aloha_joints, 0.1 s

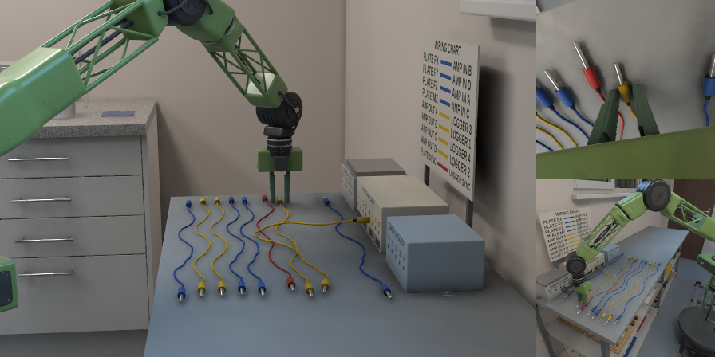R joints -8 60 73 0 47 -42, 1040 130 2, -1 0 -100, 76 -65 0, 24. Torso joints 658. Base. Camera -433 -1349 538, 68 70 -22, 72 -70 -1
[-0.132, 1.047, 1.271, -0.001, 0.829, -0.728, 0.23, 0.658, 0.000, 0.000, 0.000]

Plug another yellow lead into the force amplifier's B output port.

[-0.132, 1.048, 1.277, 0.003, 0.815, -0.732, 0.23, 0.658, 0.000, 0.000, 0.000]
